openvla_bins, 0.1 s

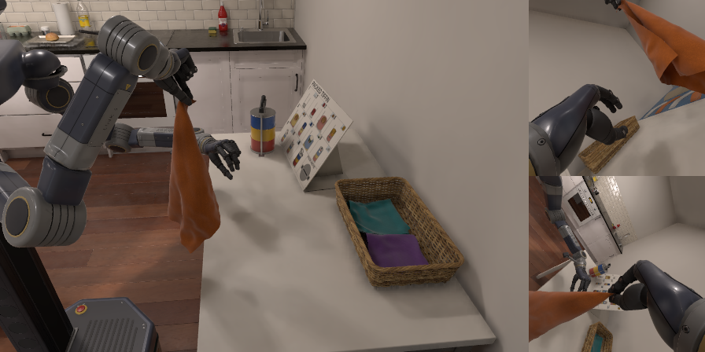R -168 -169 775, 35 51 78, -23 -76 60, 0, tips 14 38 126, 24 48 125, 8 49 127, -10 43 56, -22 42 51. L -98 -15 1091, 54 79 -28, -32 50 80, 35, tips 15 -22 124, 24 -72 125, 6 -72 125, -10 -40 66, -21 -39 59. Base. Camera 1604, 0 -83 -55

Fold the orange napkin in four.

129 128 126 127 120 127 0 128 128 128 128 128 128 128 128 128 128 128 128 128 128 128 128 128 128 128 128 128 93 128 128 128 128 128 128 128 128 128 128 128 128 128 128 128 128 128 128
